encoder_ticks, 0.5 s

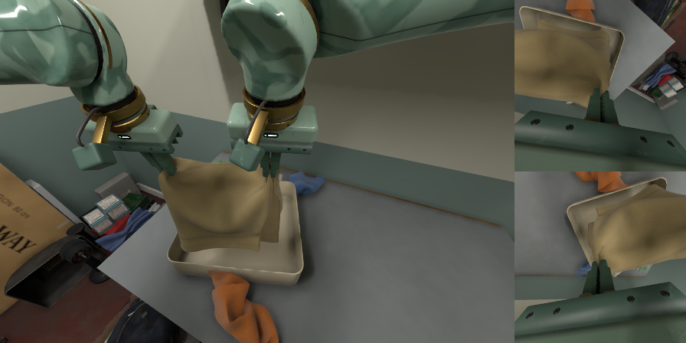R joints 140 16 -103 109 -94 95 -114, 399 -23 356, 25 -3 -97, 12 99 0, 3. L joints 135 48 -102 122 138 -101 98, 420 178 341, 25 -4 -97, 11 99 -1, 4. Torso joints 330. Base. Head 0 40. Camera 157 0 556, 76 0 -64, 0 -100 0
3646,2227,881,3291,978,3131,747,3,3580,2590,888,3439,3616,894,3161,4,330,0,0,2048,2049,2503

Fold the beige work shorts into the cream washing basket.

3643,2227,878,3286,977,3130,742,1,3576,2586,887,3432,3614,894,3158,0,330,-86,11,2047,2049,2503
